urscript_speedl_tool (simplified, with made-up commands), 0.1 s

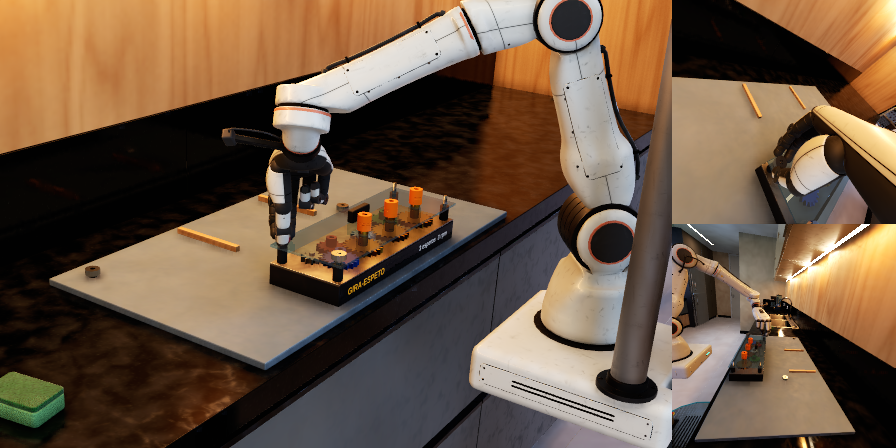R -61 624 1574, -1 100 0, -4 0 100, 17, tips 21 48 176, 34 85 178, 9 86 177, -14 58 85, -30 58 77. Base. Camera 736, 2 36 93, 100 -5 0

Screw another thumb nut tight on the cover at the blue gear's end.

speedl(in_tool([0.000, 0.000, 0.000, 0.01, 0.02, 2.04]), a=5)
rq_move(252)
set_thumb([0.000, 0.000, 0.000])
set_index([0.000, 0.000, 0.000])
set_middle([0.000, 0.000, 0.000])
set_ring([0.002, 0.003, -0.012])
set_little([-0.003, 0.008, -0.010])
set_base([0.000, 0.000, 0.00])
